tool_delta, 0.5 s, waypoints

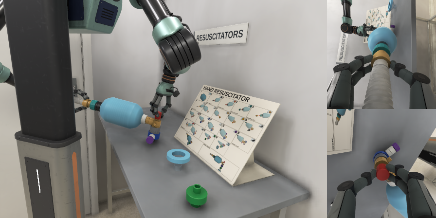R -9 256 900, -22 98 1, -72 -15 -68, 18, tips 0 -18 145, 12 17 146, -12 18 146. L -382 243 983, 98 15 -8, -16 98 -9, 31, tips 0 24 144, 12 -25 146, -12 -24 145. Base. Camera 396, 1 25 97, 100 -4 0

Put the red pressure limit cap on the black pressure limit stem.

R503502503505494629485t500517493i500484494m500485495 L500500500500500500485t500461479i500534484m500532485 B500500500
